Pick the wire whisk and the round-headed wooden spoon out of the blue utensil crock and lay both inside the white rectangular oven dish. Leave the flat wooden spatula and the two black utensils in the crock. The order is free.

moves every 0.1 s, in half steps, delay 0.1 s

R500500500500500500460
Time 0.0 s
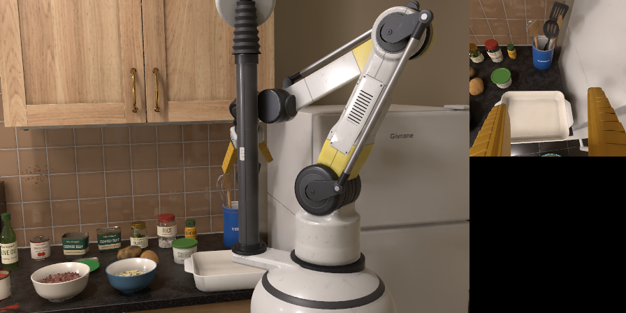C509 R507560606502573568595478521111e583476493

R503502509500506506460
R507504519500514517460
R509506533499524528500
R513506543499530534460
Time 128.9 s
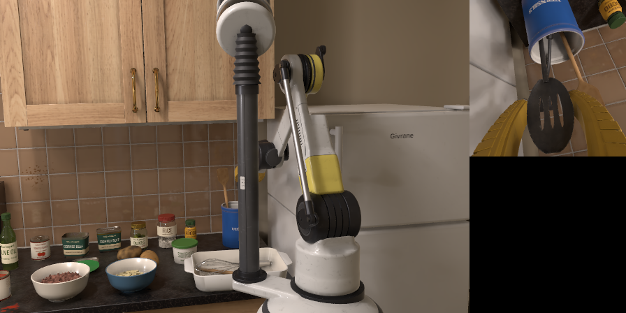C509 R510589698488552585401496488058e541493560

hold
hold
hold
hold
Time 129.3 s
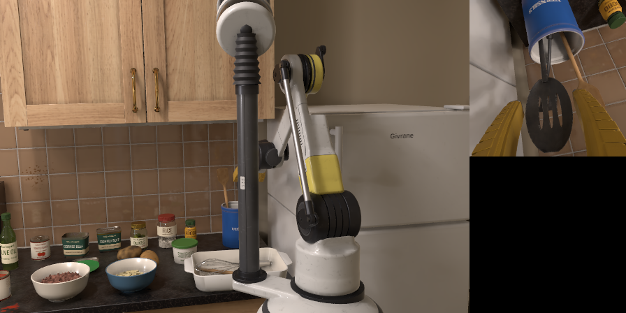C509 R510588698488552585401496488076e541493560

hold
hold
hold
R500500500500500500515
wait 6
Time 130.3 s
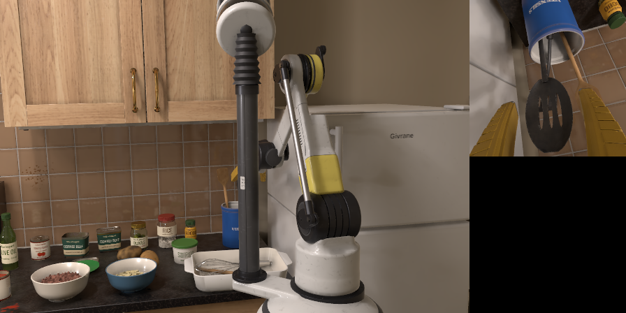C509 R510588698488552585401496488092e541493560

hold
R500496494
R502492484
R504484472
R504480466
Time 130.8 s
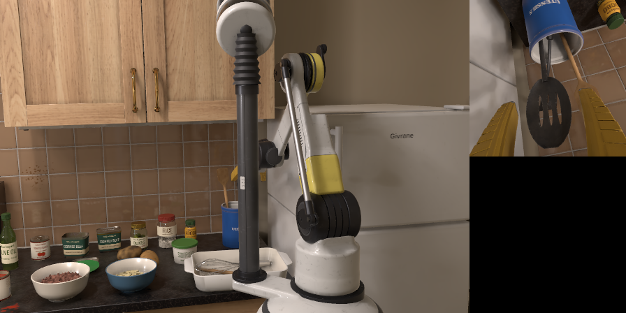C509 R510587696488552585401496488092e541493559

R505478465
R504478463
R505478465
R504478466
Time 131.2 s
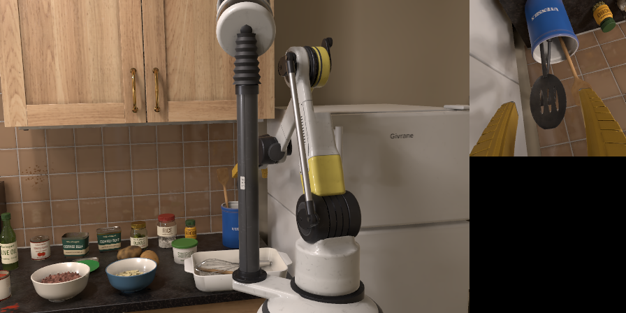C509 R511582687488552585401496488092e544489548

R503484475
hold
hold
hold
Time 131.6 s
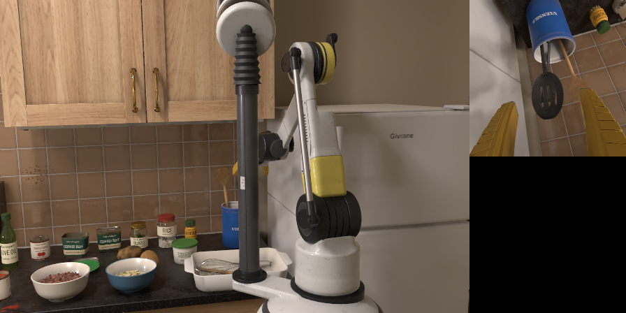C509 R512580684488552585401496488092e545487544

hold
R497500497500498497460
R494500494499496490460
R490500493499494484460
